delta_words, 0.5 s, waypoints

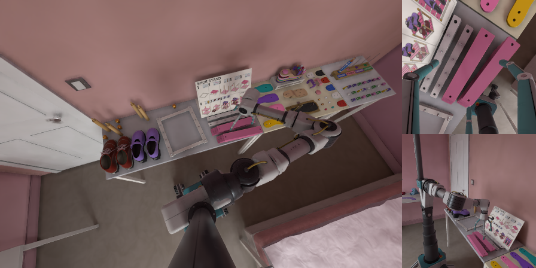R 268 1021 496, 0 100 0, 29 0 -96, 169, tips 0 -91 200, 79 46 200, -79 46 200. Base. Camera 1148, 0 93 36, 100 1 0

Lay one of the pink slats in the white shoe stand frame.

R down 58 near 1 tipaway 0 close 42t500523500i481489500m519489500 B500500500
